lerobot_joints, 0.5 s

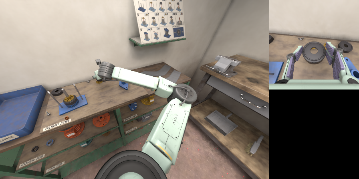R joints 47 92 -76 120 -123 63 53, 802 187 128, 73 39 -56, 47 -88 0, 70. Torso joints 571. Base. Camera 239 -8 487, 74 -7 -67, -9 -100 0
{"j1.pos": 47.0, "j2.pos": 91.8, "j3.pos": -75.6, "j4.pos": 120.5, "j5.pos": -123.3, "j6.pos": 63.1, "j7.pos": 52.6, "grip.pos": 59, "t1.pos": 570.7, "forward.pos": 0.0, "left.pos": 0.0, "turn_left.pos": 0.0}

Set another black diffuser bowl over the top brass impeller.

{"j1.pos": 37.9, "j2.pos": 101.6, "j3.pos": -67.8, "j4.pos": 122.8, "j5.pos": -117.2, "j6.pos": 73.7, "j7.pos": 63.4, "grip.pos": 51, "t1.pos": 571.5, "forward.pos": 0.0, "left.pos": 0.0, "turn_left.pos": 0.0}
